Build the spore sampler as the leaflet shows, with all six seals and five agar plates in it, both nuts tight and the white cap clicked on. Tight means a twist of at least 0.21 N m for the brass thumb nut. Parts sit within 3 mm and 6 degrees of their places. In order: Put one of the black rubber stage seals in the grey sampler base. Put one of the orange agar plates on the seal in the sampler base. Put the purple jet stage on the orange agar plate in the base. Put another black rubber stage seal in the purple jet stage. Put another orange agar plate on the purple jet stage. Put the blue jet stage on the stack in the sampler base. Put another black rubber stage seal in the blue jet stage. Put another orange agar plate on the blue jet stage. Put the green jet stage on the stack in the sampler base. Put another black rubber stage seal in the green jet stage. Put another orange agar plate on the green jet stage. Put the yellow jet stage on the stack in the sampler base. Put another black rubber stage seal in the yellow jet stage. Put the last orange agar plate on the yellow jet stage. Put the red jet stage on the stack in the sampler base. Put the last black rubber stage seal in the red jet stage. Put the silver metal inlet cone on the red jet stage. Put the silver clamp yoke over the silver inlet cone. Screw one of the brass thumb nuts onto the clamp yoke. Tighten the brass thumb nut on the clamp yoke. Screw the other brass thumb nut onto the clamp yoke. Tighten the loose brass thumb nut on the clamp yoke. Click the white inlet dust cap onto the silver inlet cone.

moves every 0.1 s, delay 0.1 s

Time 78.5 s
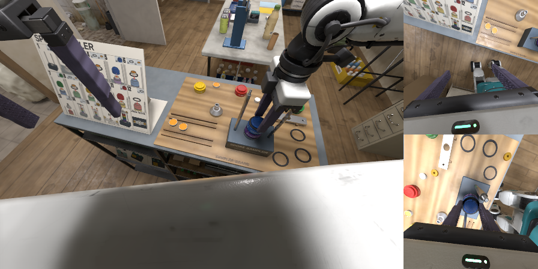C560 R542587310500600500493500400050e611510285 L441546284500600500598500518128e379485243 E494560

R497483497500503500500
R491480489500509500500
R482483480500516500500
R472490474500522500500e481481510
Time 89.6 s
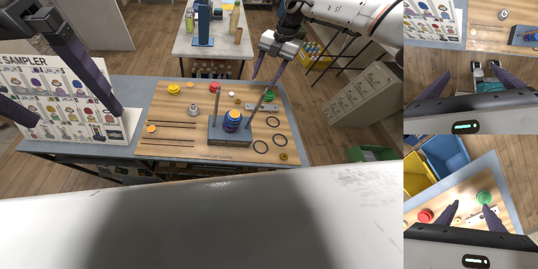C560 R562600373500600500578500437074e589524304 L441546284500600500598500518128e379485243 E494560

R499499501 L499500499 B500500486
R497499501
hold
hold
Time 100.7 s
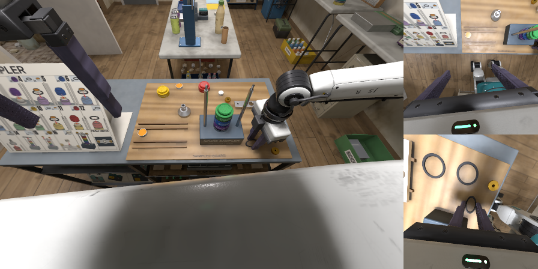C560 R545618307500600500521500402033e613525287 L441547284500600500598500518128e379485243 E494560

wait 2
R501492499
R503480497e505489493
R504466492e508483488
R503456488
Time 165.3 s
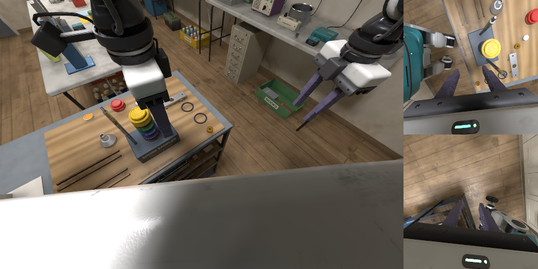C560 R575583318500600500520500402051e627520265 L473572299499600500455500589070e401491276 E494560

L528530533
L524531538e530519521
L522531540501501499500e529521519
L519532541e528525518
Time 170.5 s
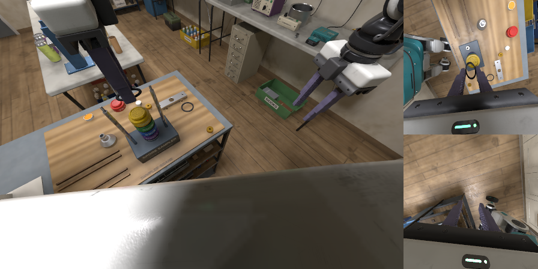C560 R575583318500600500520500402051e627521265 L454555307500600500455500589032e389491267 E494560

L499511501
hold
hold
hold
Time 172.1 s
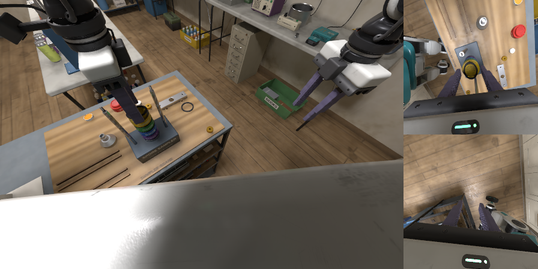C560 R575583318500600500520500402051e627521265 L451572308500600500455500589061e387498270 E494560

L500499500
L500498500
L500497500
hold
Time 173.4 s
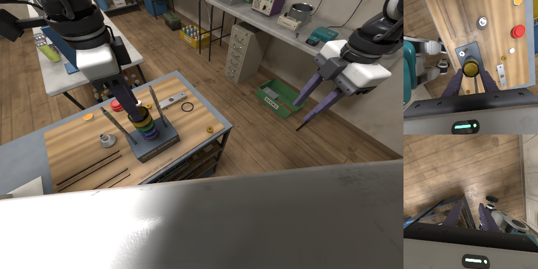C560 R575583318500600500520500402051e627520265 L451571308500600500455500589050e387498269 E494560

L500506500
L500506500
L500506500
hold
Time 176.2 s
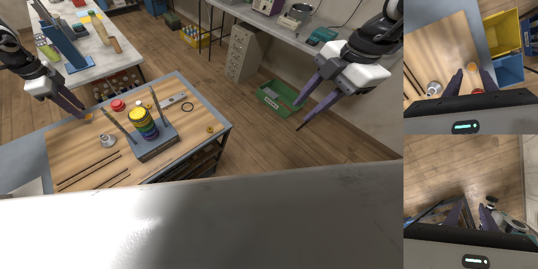C560 R575583318500600500520500402051e627521265 L373607335500600500456500590050e372523262 E494560

hold
hold
L501506501
L500513502
L500519502
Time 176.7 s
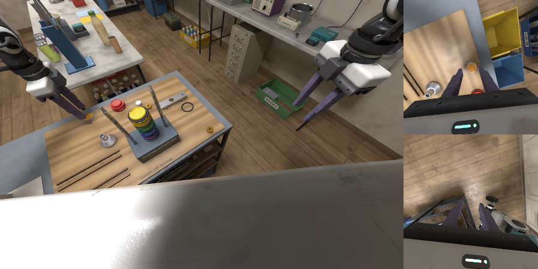C560 R575583318500600500520500402051e627521265 L373608335499600500456500590050e372523262 E494560

L500520501
L500516501
L500510501
hold
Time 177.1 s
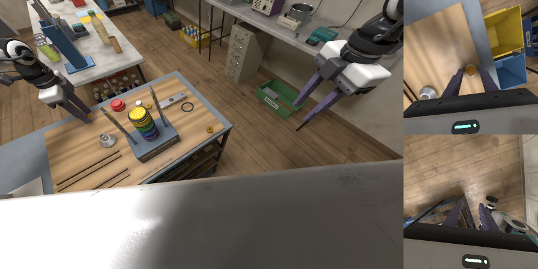C560 R575583318500600500520500402051e627521265 L373616336499600500456500590050e373527264 E494560

L500501500
L500500500500500500480
hold
hold
hold
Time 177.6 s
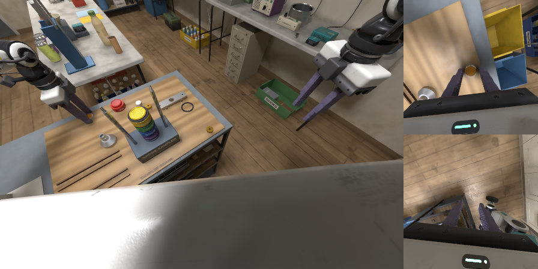C560 R575583318500600500520500402051e627521265 L373617336499600500456500590050e373527264 E494560

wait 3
L500500500500500500495
hold
hold
L503490499
L507479497
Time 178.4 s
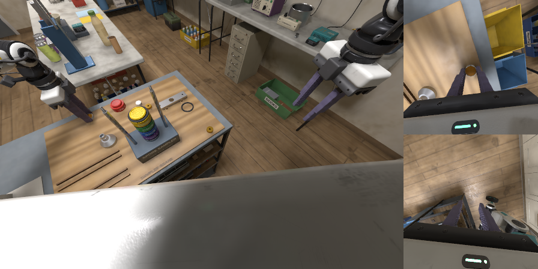C560 R575583318500600500520500402051e627521265 L373617336499600500456500590034e373527264 E494560

L517469493e496483492
L526464489e496479490
L532462487
L535463486
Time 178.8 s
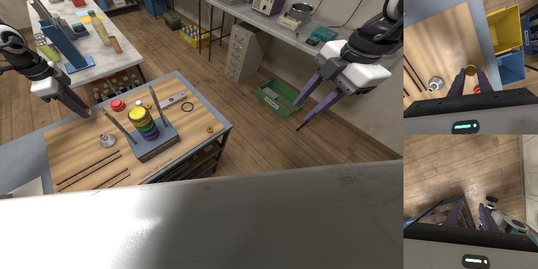C560 R575583318500600500520500402051e627520265 L380604333499600500456499590034e371520260 E494560

L536464486
L537464486
L537464486499499499500
L538465487
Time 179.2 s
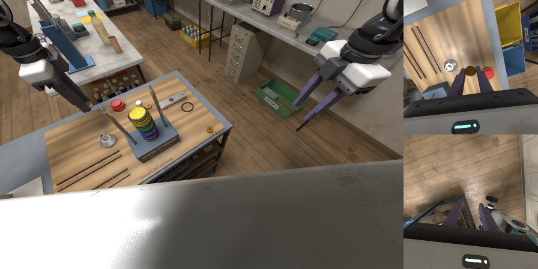C560 R575583318500600500520500402051e627520265 L396588327499600500456499590034e371514257 E494560

L538465487
L539465486e509481504
L540467485e511479505
L540469485
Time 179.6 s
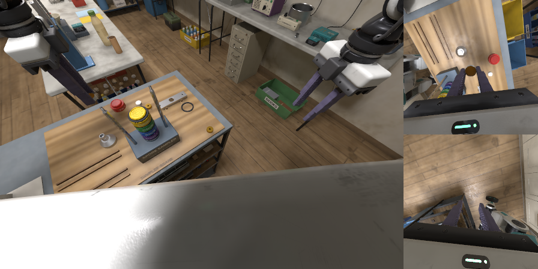C560 R575583318500600500520500402051e627520265 L413572321500600500455500589034e374506258 E494560

L542472485
L544475485
L546480484
L545486483e520482510
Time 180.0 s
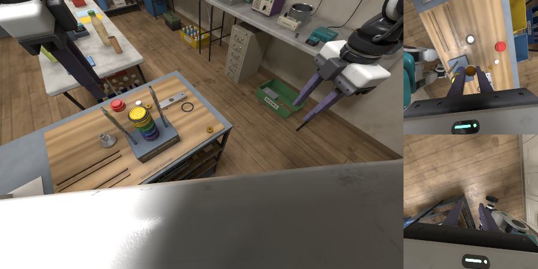C560 R575583318500600500520500402051e627521265 L432559315500600500455500589034e380498261 E494560

L538496486
L530505489
L518512494
L507515498
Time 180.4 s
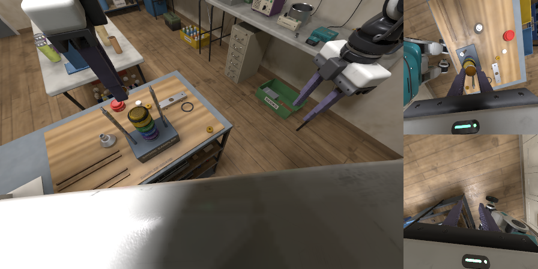C560 R575583318500600500520500402051e627520265 L449557309499600500455500589034e388492266 E494560

L501510499
hold
L500500500
hold
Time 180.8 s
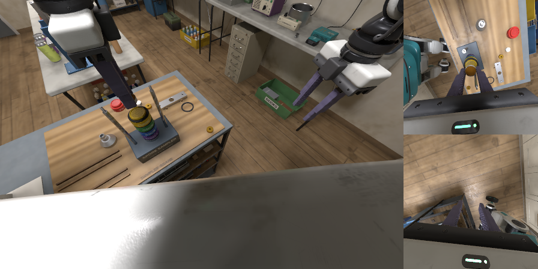C560 R575583318500600500520500402051e627520265 L451561308500600500455500589034e388494267 E494560

hold
L500508501
L499515501
L499520500
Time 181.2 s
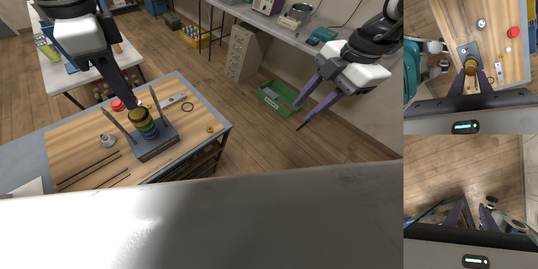C560 R575583318500600500520500402051e627521265 L451563308500600499455500589034e388494268 E494560

L500522500
L500518500
L500511501500500500512e500501501
L500506500
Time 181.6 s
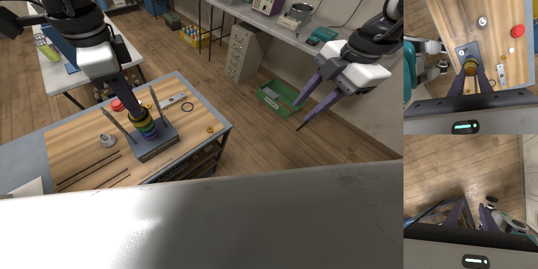C560 R575583318500600500520500402051e627521265 L451571308500600500455500589034e387498269 E494560

hold
hold
hold
hold
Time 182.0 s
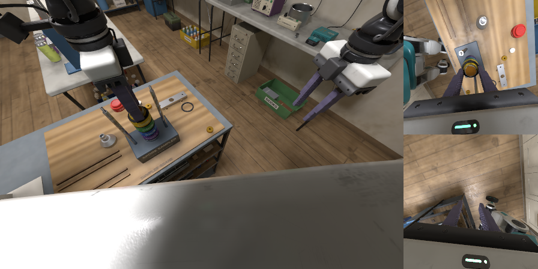C560 R575583318500600500520500402051e627521265 L451572308500600499455501589046e387497270 E494560

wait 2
L499490501
L496481503
L488480510
L479485517
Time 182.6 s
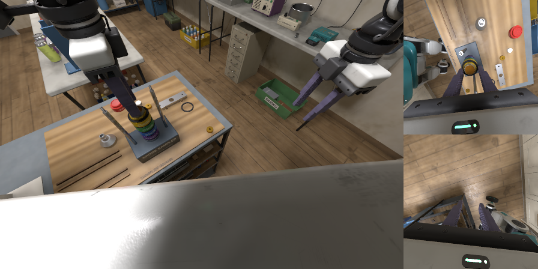C560 R575583318500600500520500402051e627521265 L450567310500600499455500589046e387496269 E494560

L471496524
L466507529500500500528
L464517530
L464523530e494513502
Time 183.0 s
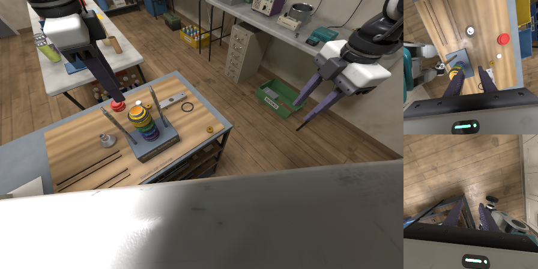C560 R575583318500600500520500402051e627521265 L436567321501600499455501589046e384499267 E494560

L466527529e497513504
L468530529
L468532529
L469532528
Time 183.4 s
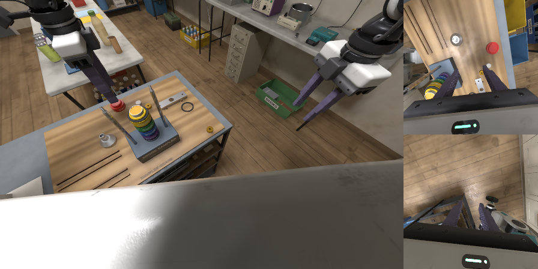C560 R575583318500600500520500402051e627521265 L421579333500600499455501589074e382506269 E494560

L470533527
L471533527
L472533526
L476531523
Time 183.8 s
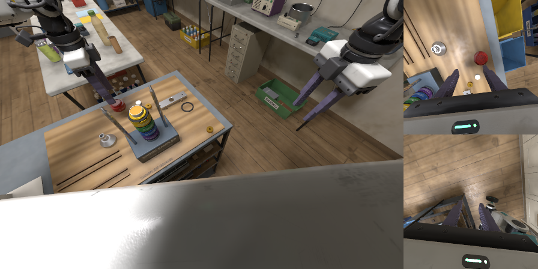C560 R575583318500600500520500402051e627521265 L407594345500600498455502589074e384515274 E494560

L484525516
L493517509
L498509504
hold
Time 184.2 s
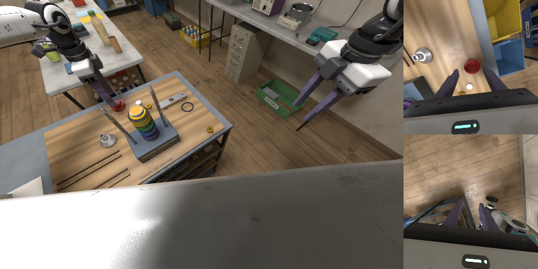C560 R575583318500600500520500402051e627520265 L401604351500600499455501589074e387522279 E494560

hold
hold
hold
L500507502
L500516503
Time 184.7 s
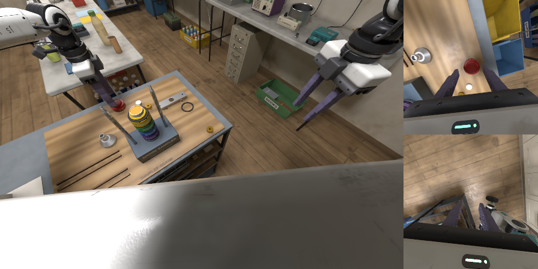C560 R575583318500600500520500402051e627520265 L401604351500600499455501589074e387522279 E494560

L500523502500501500500
L500524501
L500520500
L500512500
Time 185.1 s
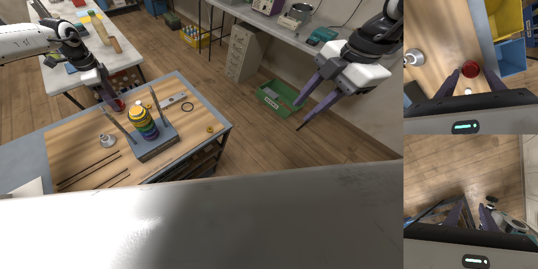C560 R575583318500600500520500402051e627520265 L401613352500600499456501590074e388527280 E494560

L500505500
hold
hold
L500500500500500500478
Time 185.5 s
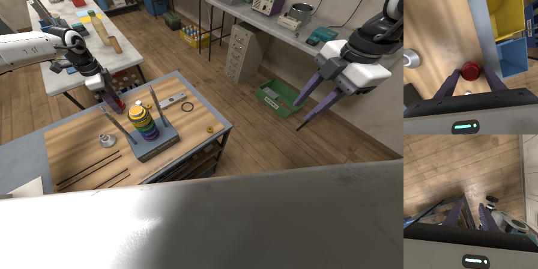C560 R575583318500600500520500402051e627520265 L401616352500600500456500590074e388528281 E494560

hold
hold
hold
hold
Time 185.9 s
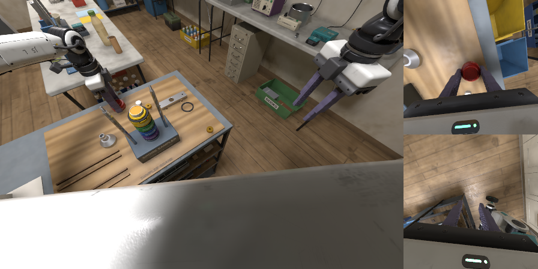C560 R575583318500600500520500402051e627520265 L401616352500600499456500590057e388528281 E494560

hold
L500500500500500500493
L500500500500500500504
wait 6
L502490498e499489498
L505478495e496482495
L512466490e492480491
L519460483
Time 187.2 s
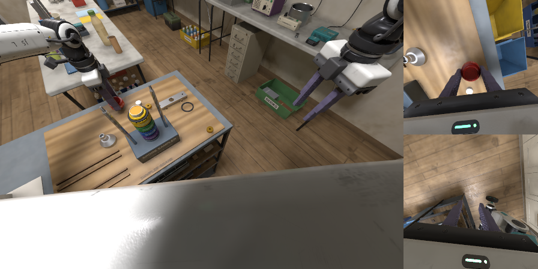C560 R575583318500600500520500402051e627520265 L402610350500600500456500590057e388524279 E494560

L523457480
L525457478
L526458477
L526458477499499500500
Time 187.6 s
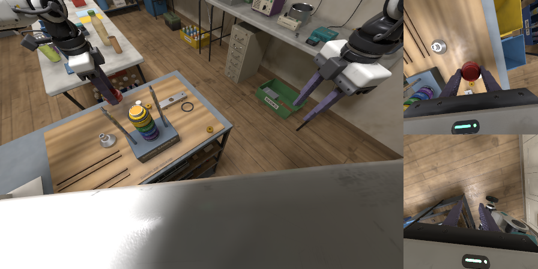C560 R575583318500600500520500402051e627520265 L413591341500600500456500590057e383514273 E494560

L526458477
L526458477e501478491
L526458477e503477492
L527459477e505479493
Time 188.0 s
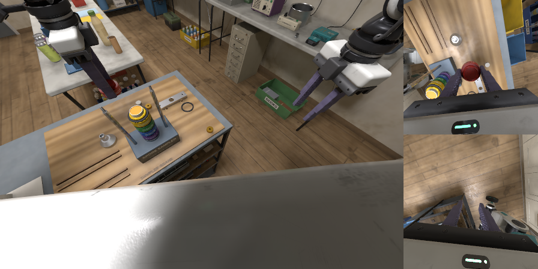C560 R575583318500600500520500402051e627520265 L423575332499600500455500589057e382505269 E494560

L529462475e506481494
L532466473e507481495
L534473470
L535481469
